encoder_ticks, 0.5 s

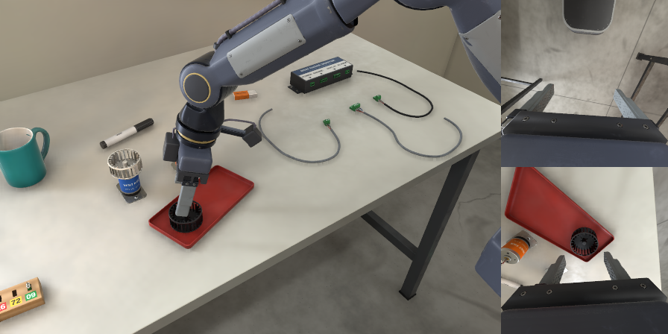R joints 30 37 -33 79 20 39 -33, 411 -638 872, 22 -15 -96, 55 83 0, 70. L joints -35 32 3 74 -17 86 41, 446 -4 1117, 0 0 -100, 0 100 0, 110. Torso joints 508. Camera 690 -163 1389, -52 -56 -65, -74 67 1
2389,2467,1668,2944,2279,2492,1667,70,1648,2417,2080,2896,1851,3026,2513,110,508

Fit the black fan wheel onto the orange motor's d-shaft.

2392,2468,1672,2950,2281,2487,1662,70,1649,2416,2080,2896,1851,3025,2513,110,508
